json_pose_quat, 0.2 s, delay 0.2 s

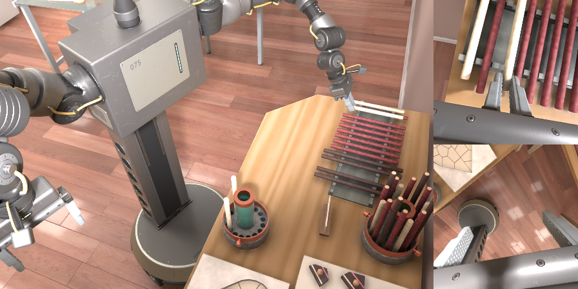R 420 -479 1249, 0 0 -100, 0 -100 0, 110. L 463 587 852, 47 15 -87, 33 -94 1, 13. Base. Camera 901 -459 1813, -53 44 -73, 71 70 -10
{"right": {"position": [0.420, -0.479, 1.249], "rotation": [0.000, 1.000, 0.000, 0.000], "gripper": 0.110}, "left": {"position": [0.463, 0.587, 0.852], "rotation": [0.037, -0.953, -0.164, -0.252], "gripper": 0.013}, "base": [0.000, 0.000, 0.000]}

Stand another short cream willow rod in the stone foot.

{"right": {"position": [0.420, -0.479, 1.248]}, "left": {"position": [0.472, 0.512, 0.891], "rotation": [-0.029, -0.945, -0.259, -0.197], "gripper": 0.000}, "base": [0.000, 0.000, -0.001]}
